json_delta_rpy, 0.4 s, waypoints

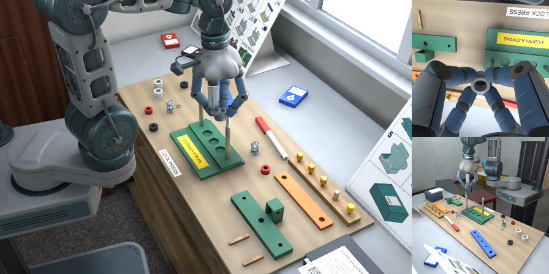R 474 -35 211, 3 -14 -99, 51 85 -10, 22, tips 0 -20 157, 20 0 157, 0 21 157, -21 0 157. Base. Camera 217 -792 826, 21 72 -66, 96 -29 -2

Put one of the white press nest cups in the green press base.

{"arm": {"position": {"x": 17.4, "y": 58.3, "z": -45.6}, "rotation": {"roll": -0.4, "pitch": -0.1, "yaw": -0.6}, "grip": 0.04, "thumb": {"thumb_x": 0.0, "thumb_y": 9.5, "thumb_z": -4.2}, "index": {"index_x": -14.2, "index_y": 0.0, "index_z": -6.9}, "middle": {"middle_x": 0.0, "middle_y": -15.1, "middle_z": -7.2}, "ring": {"ring_x": 14.8, "ring_y": 0.0, "ring_z": -7.0}}, "base": {"forward": 0.3, "left": 0.0, "turn_left": 0.0}}
